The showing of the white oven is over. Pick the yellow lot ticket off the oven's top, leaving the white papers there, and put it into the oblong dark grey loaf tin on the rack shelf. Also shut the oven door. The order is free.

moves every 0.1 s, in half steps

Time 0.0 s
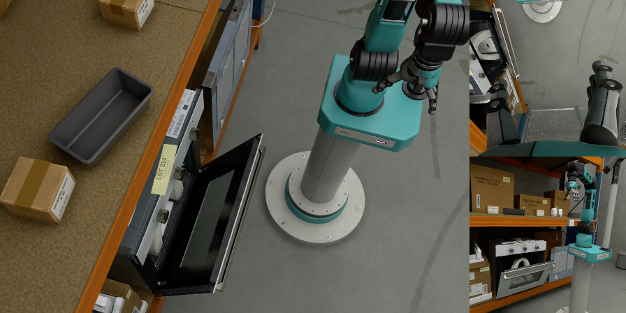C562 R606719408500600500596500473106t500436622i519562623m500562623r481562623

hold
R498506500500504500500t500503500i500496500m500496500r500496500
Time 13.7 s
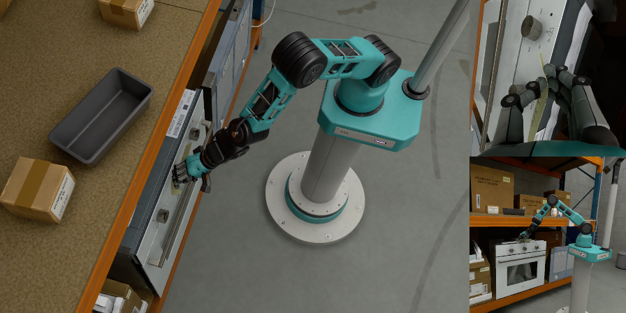C562 R471820400431570483431429485000t500492621i519502623m500505623r481501623

R563406478494504501500r500498499
R550400482494504501500
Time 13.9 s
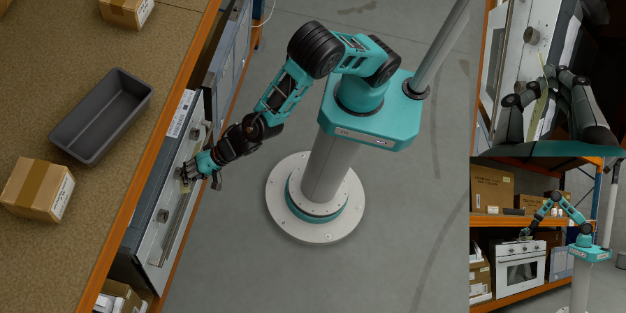C562 R480807397430570482431428488000t500492621i519502623m500506623r481501622

R532394487494504499500
R517388489492506499500
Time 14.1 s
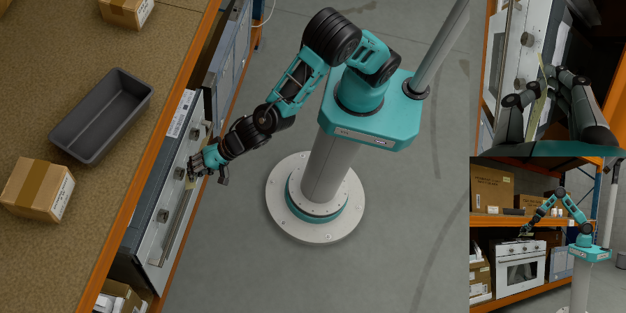C562 R484795396430569482431428491000t500492621i519502623m500506623r481501622

R499386494492506501500
R486388500492504501500
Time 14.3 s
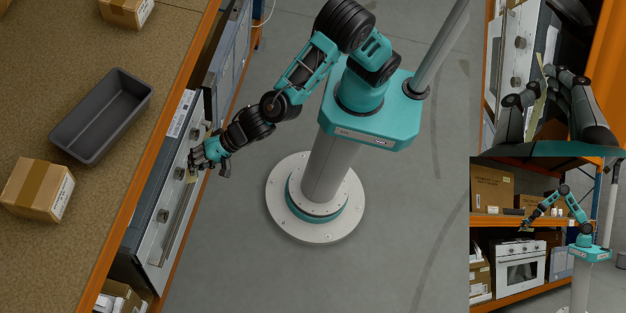C562 R484782395429568481431428495000t500492621i519502623m500506623r481501622

R480388503492504499500
R478386503492504501500
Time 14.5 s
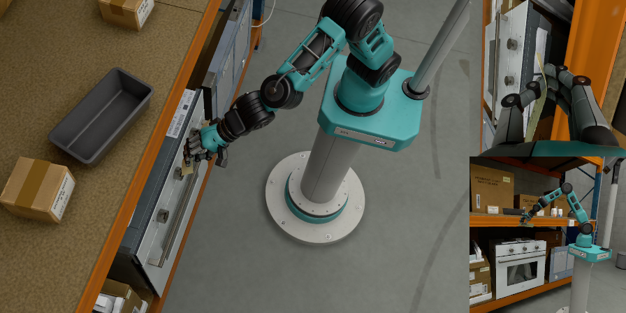C562 R482770395429568480431428498000t500492621i519502623m500506623r481501622

R476386504492506501500
R476388504492506501500
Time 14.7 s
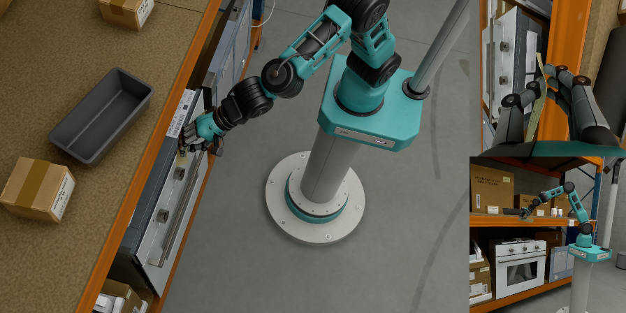C562 R480757396429567479431427502000t500492621i519502623m500506623r481501622

R476386504492506501500
R472388504490506502500
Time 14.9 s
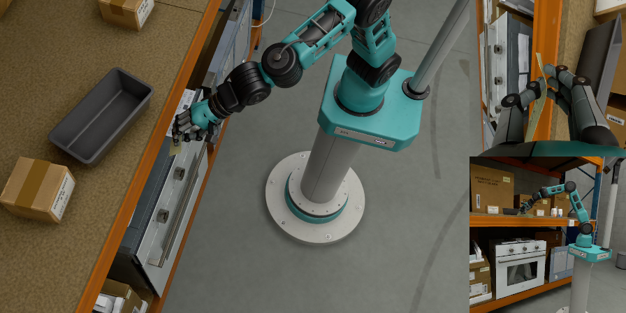C562 R477744396428566479432427506000t500492621i519502623m500506623r481501622

R462390506488506502500
R451398510486508502500
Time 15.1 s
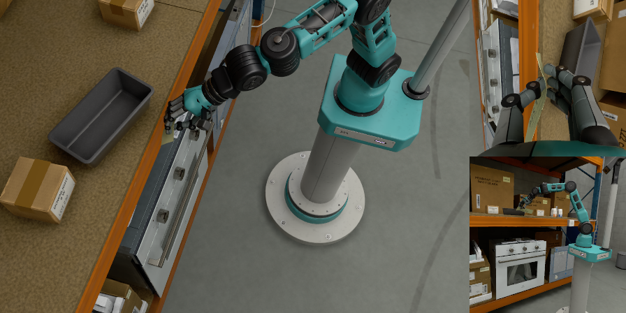C562 R473732397427565478432427511000t500492621i519502623m500506623r481501622

R435408512484510501500
R419424515482512501500
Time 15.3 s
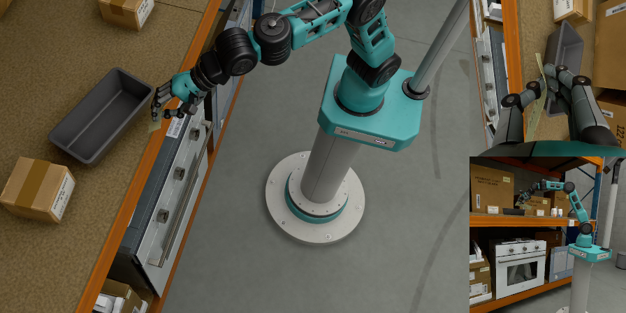C562 R467722398426563476433428518000t500492621i519502623m500506623r481501622

R404442519478514503500
R400460520476512504500
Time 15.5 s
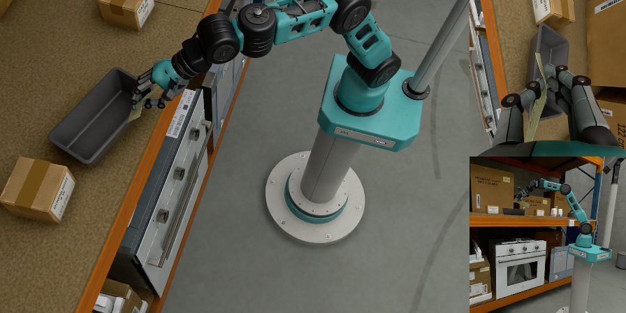C562 R459716399425562476434429525000t500492621i519502623m500506623r481501622

R410480518480512503500
R428492516484510503500
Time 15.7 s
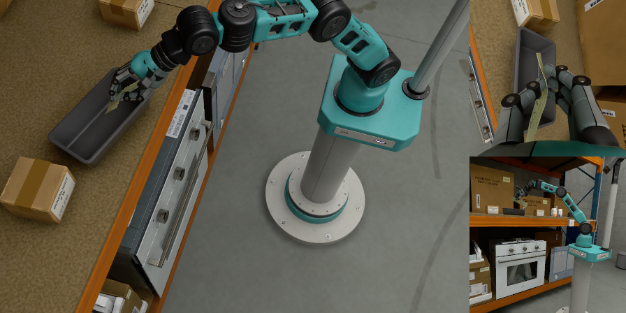C562 R448713402424559474436431534000t500492621i519502623m500506623r481501622

R449496510488506502500
R471498507
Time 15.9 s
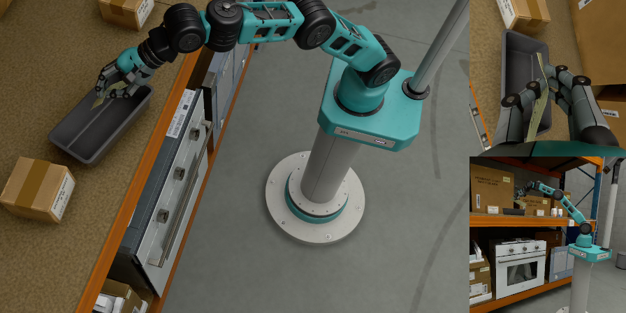C562 R440712403422557474437433540000t500492621i519502622m500506623r481501622

R488500502498502502500
hold
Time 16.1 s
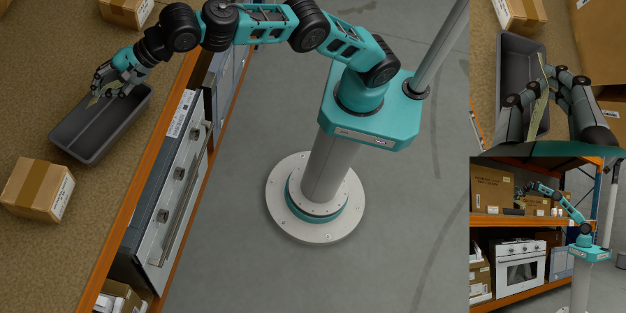C562 R438713404422557474438433541000t500492621i519502622m500506623r481501622

R502498498498500500500
hold
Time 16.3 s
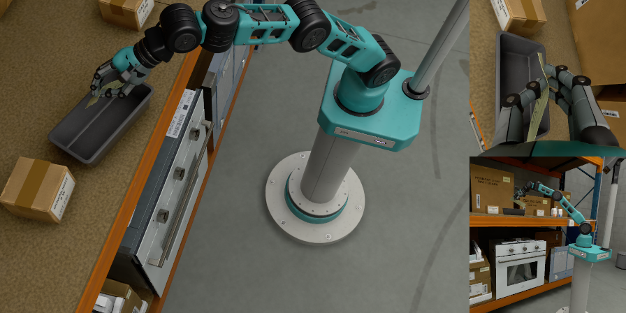C562 R438712404422556474438433542000t500492621i519502622m500506623r481501622

R500500500
R498502500
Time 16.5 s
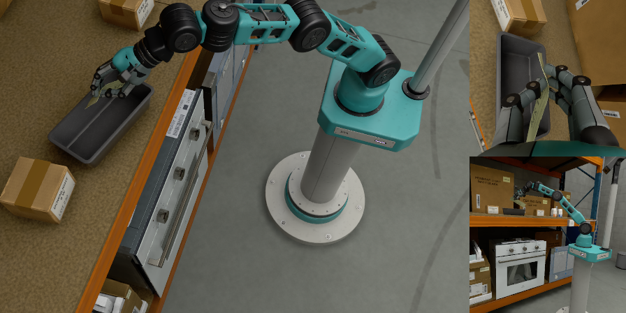C562 R438712403422556473438434542000t500492621i519502622m500506623r481501622

R496510501
R492520499498502498500
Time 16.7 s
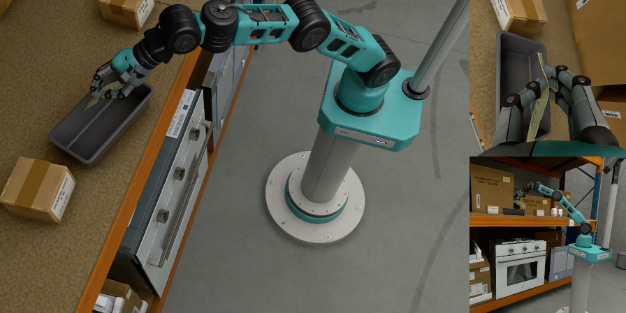C562 R438714403422556473438434542000t500492621i519502622m500506623r481501622

R488532498497502494500
R481546497495504493500
